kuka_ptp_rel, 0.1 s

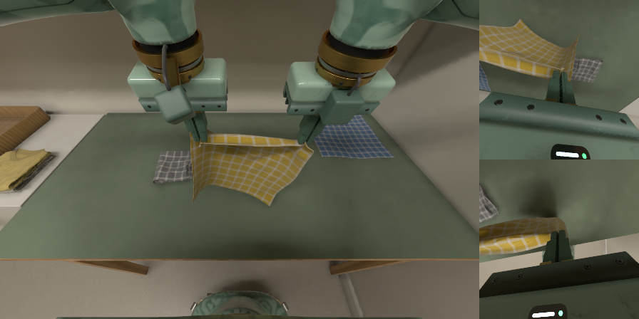R joints 125 36 -80 122 -115 123 46, 412 -120 1058, 16 0 -99, 0 -100 0, 2. L joints 127 27 -84 116 -111 117 51, 418 72 1060, 16 -1 -99, 0 100 -1, 2. Torso joints 225. Base. Head 0 50. Camera 194 0 1254, 64 0 -77, 0 -100 0

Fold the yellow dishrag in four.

R: PTP_REL {A1 -0.53, A2 0.17, A3 -0.88, A4 -0.47, A5 -1.39, A6 -1.05, A7 -0.61}
R: GRIP(4.9)
L: PTP_REL {A1 -0.57, A2 -0.16, A3 -0.83, A4 -0.74, A5 -0.99, A6 -0.88, A7 -0.37}
L: GRIP(0.0)
